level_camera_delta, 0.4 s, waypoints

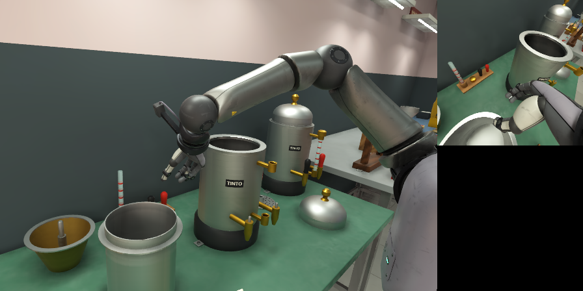R -86 263 594, -56 83 5, 52 30 80, 42, tips 13 12 104, 20 67 105, 5 66 105, -9 34 55. Base. Camera 525, 2 29 96, 100 -7 0

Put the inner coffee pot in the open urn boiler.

R487524492493494497501t500500500i500500500m500501500r500500500 B500500500
